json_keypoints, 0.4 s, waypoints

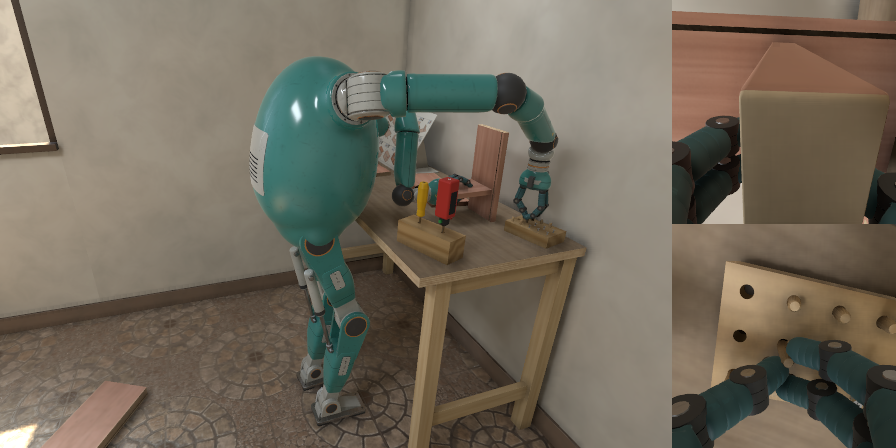R 569 -286 825, 0 1 -100, 43 -90 0, 0, tips 0 -6 144, 12 10 147, -12 2 144. L 470 -100 860, 100 -9 0, 0 1 -100, 11, tips 0 13 144, 12 -14 146, -12 -14 145. Base. Camera -434 -1180 1325, 34 85 -41, 93 -37 1
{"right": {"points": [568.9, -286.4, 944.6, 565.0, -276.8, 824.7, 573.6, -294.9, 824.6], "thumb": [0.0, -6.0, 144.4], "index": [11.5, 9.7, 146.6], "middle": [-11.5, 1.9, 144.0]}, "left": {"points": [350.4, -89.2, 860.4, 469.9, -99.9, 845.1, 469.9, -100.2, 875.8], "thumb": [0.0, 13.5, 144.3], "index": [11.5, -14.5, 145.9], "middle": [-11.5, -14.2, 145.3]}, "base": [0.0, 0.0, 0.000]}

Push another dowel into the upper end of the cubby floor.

{"right": {"points": [591.3, -237.6, 1083.7, 585.9, -225.3, 964.1, 596.6, -242.1, 963.5], "thumb": [0.0, 5.9, 138.2], "index": [11.5, -4.3, 140.6], "middle": [-11.5, -2.9, 141.6]}, "left": {"points": [350.8, -89.1, 860.3, 470.3, -99.9, 849.7, 470.4, -100.1, 869.7], "thumb": [0.0, -25.5, 116.8], "index": [11.5, 23.3, 122.1], "middle": [-11.5, 22.5, 122.6]}, "base": [0.0, 0.3, 0.000]}
